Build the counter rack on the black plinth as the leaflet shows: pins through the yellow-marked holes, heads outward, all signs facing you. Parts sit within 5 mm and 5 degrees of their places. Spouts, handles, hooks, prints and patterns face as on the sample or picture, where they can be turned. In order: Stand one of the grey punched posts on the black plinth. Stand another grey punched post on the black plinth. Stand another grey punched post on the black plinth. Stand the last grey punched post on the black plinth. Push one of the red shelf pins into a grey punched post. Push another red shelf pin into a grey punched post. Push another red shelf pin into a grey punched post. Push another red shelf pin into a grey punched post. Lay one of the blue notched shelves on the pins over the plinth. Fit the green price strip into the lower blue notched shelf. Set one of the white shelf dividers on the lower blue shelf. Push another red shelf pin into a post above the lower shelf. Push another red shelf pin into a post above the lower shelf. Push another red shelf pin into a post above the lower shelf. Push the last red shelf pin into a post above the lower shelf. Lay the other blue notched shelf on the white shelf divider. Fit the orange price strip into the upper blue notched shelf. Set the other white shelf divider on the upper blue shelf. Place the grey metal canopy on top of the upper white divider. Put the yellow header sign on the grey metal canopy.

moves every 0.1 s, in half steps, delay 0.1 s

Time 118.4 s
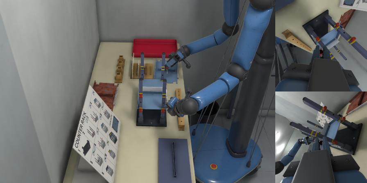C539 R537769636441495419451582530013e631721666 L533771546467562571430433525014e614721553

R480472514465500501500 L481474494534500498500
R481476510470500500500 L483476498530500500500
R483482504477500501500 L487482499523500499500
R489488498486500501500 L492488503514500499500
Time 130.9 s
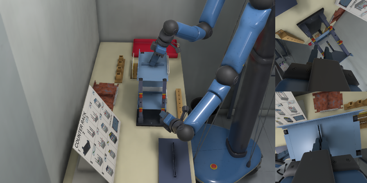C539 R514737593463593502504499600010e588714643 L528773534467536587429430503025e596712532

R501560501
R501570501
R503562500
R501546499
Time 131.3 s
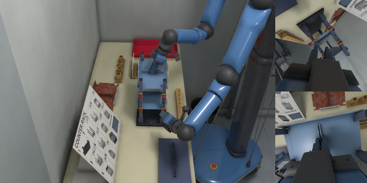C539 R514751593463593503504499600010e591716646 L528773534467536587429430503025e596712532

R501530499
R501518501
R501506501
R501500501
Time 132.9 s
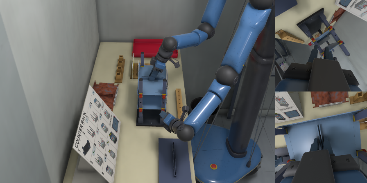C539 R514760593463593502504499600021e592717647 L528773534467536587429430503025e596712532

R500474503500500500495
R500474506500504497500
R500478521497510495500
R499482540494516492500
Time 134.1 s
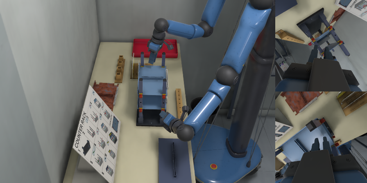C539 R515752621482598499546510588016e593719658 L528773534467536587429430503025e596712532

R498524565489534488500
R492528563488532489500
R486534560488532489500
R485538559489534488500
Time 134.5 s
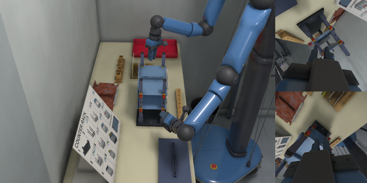C539 R515758637491599492570512570016e594720665 L528773534467536587429429503025e596712532

R484542560491534489500
R484548560491534492500
R485556562491534492500
R488560564492534491500
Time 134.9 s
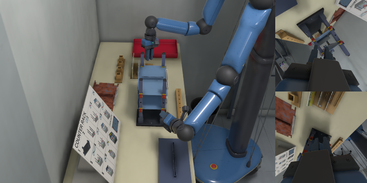C539 R511768651496599485587511548016e592720668 L528773534467536587429430503025e596712532

R489564563492534491500
R489566563492534491500
R489568563492534491500
R489570563492534491500
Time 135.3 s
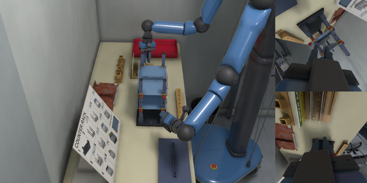C539 R509783665500598479597505522016e588718673 L528773534467536587429430503025e596712532

R489564557493530493500
R493556547494524495500
R496544531497518495500
R497528516
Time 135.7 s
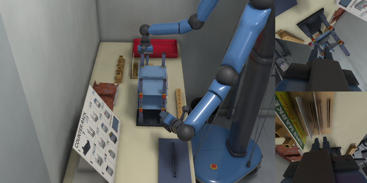C539 R507796676500597474600500503016e582716677 L528773534467536587429430503025e596712532

R497514506500502500500
R501506501
hold
hold
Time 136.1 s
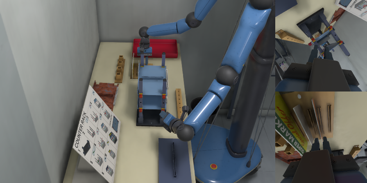C539 R506800678501596473600499498016e579715678 L528773534467536587429430503025e596712532

hold
hold
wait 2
R500506500
R500514500
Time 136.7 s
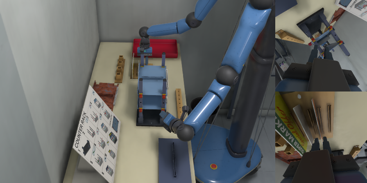C539 R507801678500596473600499499016e579715678 L528773534467536587429430503025e596712532

R500522500
R500528500
R500526500
R500518500500500500484
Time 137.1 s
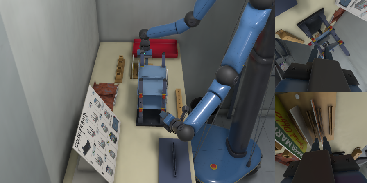C539 R507805678501596473600499499016e576713679 L528773534467536587429430503025e596712532

R500510500
R500506500
hold
R500500500
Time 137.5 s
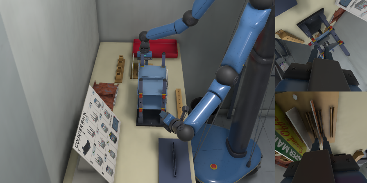C539 R506808678501596473600499499007e574712679 L528773534467536587429430503025e596712532

hold
hold
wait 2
R503486500
R505470497
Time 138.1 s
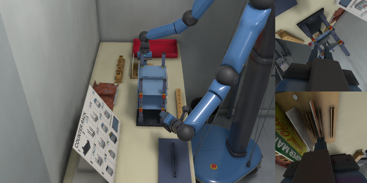C539 R506808678501596473600499499001e574712679 L528773534467536587429430503025e596712532

R517458483
R534446468500502503500
R553438456
R565434445
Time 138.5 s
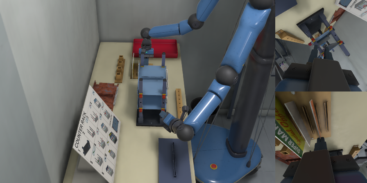C539 R512798674499596474600500498001e591719675 L528773534467536587429430503025e596712532

R568434442499500501500
R566436441
R566436438499500501500
R565436440499502501500
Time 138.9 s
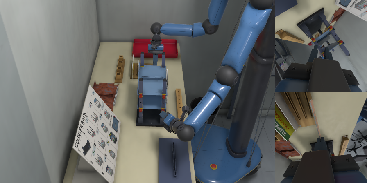C539 R526783661498596474600502497001e610723671 L528773534467536587429429503025e596712532

R563436438499502501500
R559436434
R551434428499500501500
R542436423
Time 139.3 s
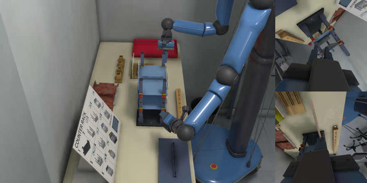C539 R540768646496596474600504496001e622723671 L528773534467536587429429503025e596712532

R531442415500502500500
R516446407
R503454401500502497500
R496462397
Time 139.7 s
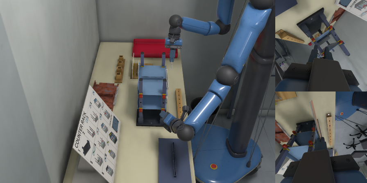C539 R545757630494596474600505495001e620723672 L529773534467536587429429503025e596712532

R490470394500500497500
R484478392503500497500
R481486392503500497500
R477492396501500496500
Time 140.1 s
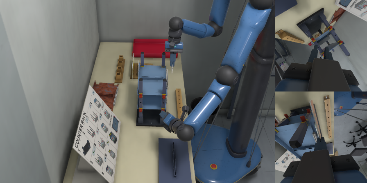C539 R542750604497597477600502494001e603721660 L528773534467536587429430503025e596712532

R474496412501498496500
R472498432503496497500
R481502459
R489506479
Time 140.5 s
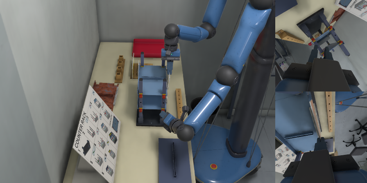C539 R537749587499598479600500496001e594718651 L528773534467536587429430503025e596712532

hold
hold
hold
hold
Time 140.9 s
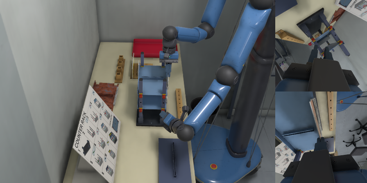C539 R536750585500598478600500496001e592717649 L528773534467536587429430503025e596712532

hold
hold
hold
R500504500
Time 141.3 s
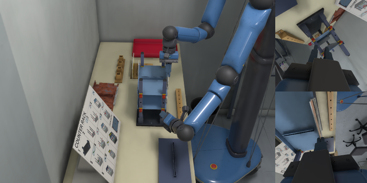C539 R536750585499598478600500496001e592717649 L528773534467536587429430503025e596712532

R499508499501500499500
R499512499
R499516499
R500514494
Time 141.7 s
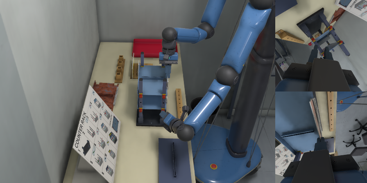C539 R535752584500598479600499496001e592717649 L528773534467536587429430503025e596712532

R500506492497500500500
R500504494493500502500
R500508500489500501500
R502508504
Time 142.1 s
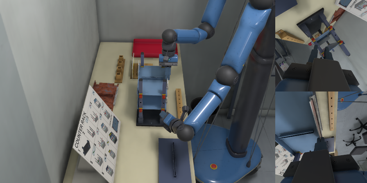C539 R535755583500597475600499496001e593717649 L528773534467536587429430503025e596712532

R502506504
hold
R500502500
hold
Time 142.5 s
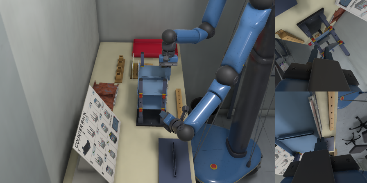C539 R535756584500596473600499496001e594718651 L528773534467536587429430503025e596712532

hold
R501500501500500500510
R500500500500500500509
hold
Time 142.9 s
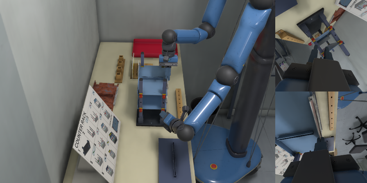C539 R535756584500596473600499496001e594718651 L528773534467536587429430503025e596712532

R500500500
hold
hold
R500498500
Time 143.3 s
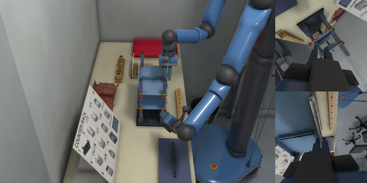C539 R535756584500596473600499496009e594718651 L528773534467536587429430503025e596712532

R500486500
R500474500500500500507
R500466503
R495466509
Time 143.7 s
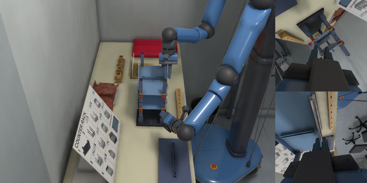C539 R535752584500596473600499496009e593718650 L528773534467536587429430503025e596712532

R482478524504498501500
R467492546507498501500
R453502568510498501500
R445506582513498501500
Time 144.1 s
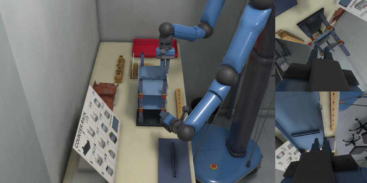C539 R530748591499597477600500497016e591717651 L528773534467536587429429503025e596712532

R450510592514498502500
R456514597514496502500
R466516601514496502500
R472516604511500502500
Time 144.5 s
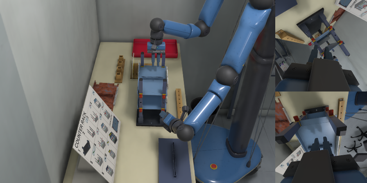C539 R519751612499599487600501500016e587717655 L528773534467536587429430503025e596712532

R479516605510500504500
R485518604509500502500
R485522604510502501500
R482526602510502501500
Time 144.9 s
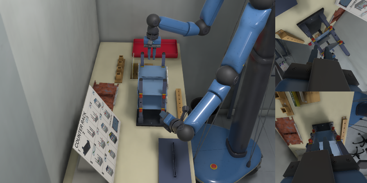C539 R515755636498600494600502500016e589718662 L528773534467536587429429503025e596712532

R474534598511502499500
R468542592511502499500
R464550586514502499500
R462560579517502499500
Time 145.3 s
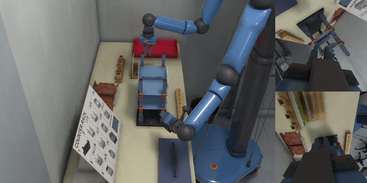C539 R509763657498600502600502498016e589719666 L528773534467536587429429503025e596712532

R461570570517502499500
R463576563517502499500
R466582556520502499500
R469584547520502499500
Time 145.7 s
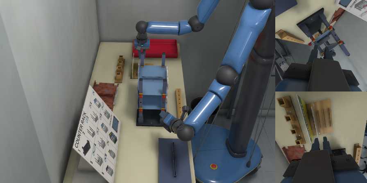C539 R501780673501599515600500497016e581716669 L528773534467536587429430503025e596712532

R475576537516500501500
R483562525510500501500
R489542512
R495522503501500501500
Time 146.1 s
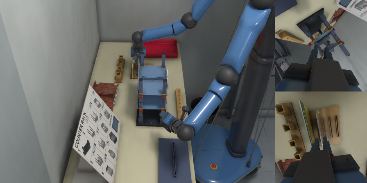C539 R496796681502597525600499496016e569710669 L528773534467536587429430503025e596712532

R500510500501500501500
hold
hold
hold
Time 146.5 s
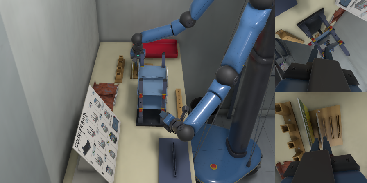C539 R496798681502597525600499496016e569710669 L528773534467536587429430503025e596712532

hold
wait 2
R500506500
R500514500
R500524500
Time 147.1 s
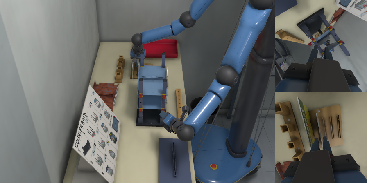C539 R496799681502597525600499496016e568710669 L528773534467536587429430503025e596712532

R500530500
R500526500
R500518500500500500484
R500510500
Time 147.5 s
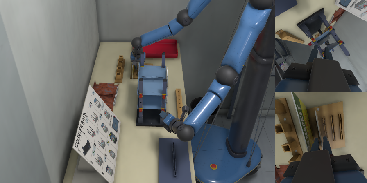C539 R496804681502597525600499496016e564707669 L528773534467536587429430503025e596712532

R500506500
hold
hold
hold
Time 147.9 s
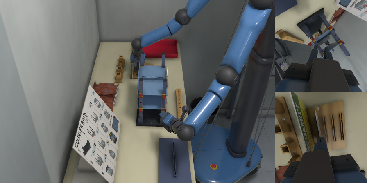C539 R496806681502597525600499496002e562705669 L528773534467536587429430503025e596712532

hold
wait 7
R500486500 L501502496496498499500
R501472499 L501506493491496498500
R505454491500492503500 L504510490486492495500
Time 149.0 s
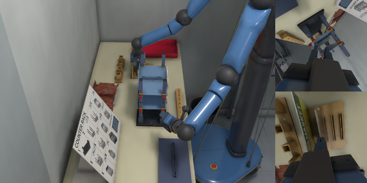C539 R496803681502597525600499496002e565707669 L528774533466539586429430504025e597713533

R510436482502484504500 L506514484477490493500
R518420471502478504500 L506516478471488493500
R523410462503470505500 L506520476468488493500
R523410456502466507500 L506520473467486492500
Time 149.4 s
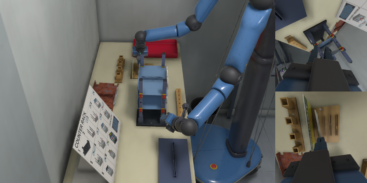C539 R499788676495597526599503510002e577714668 L529777529462555574425435510025e602716538

R521412452502466507500 L506520473467486492500
R517414448503466505500 L504520474467486492500
R517416445503466505500 L506520473465486491500
R517416442503466505500 L507520471465486491500
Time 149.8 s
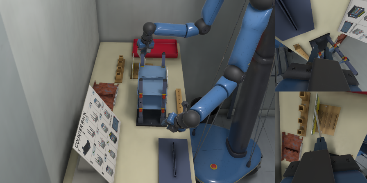C539 R504766663481595524592508539002e592720665 L531782522460577550419445519025e610720547

R515416441503466505500 L506518473467486492500
R518416441505468507500 L507518474467486492500
R518416441506468508500 L508518473468486490500
R518418441506468508500 L508516470468486490500
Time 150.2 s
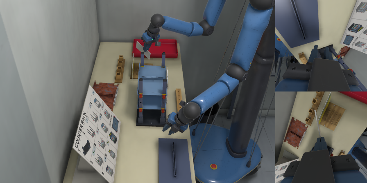C539 R507750652472593522580511558002e595720664 L532786517461588528414455522025e614721552

R519422437506468508500 L508514470467486492500
R519428434503466508500 L508516473465486491500
R517436430503466508500 L507516471465486491500
R517448427503466505500 L510514471467488492500
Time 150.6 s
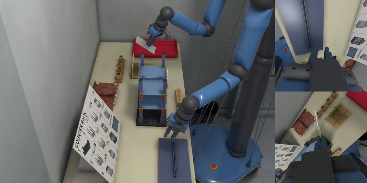C539 R511733637460590516562513578002e596720660 L534789510466594500408467523025e617722556

R518462422503466503500 L510512471467488492500
R515480420504464498500 L510514471467486492500
R515496417504464496500 L510514471467486492500
R517516418504468490500 L508512473465486491500
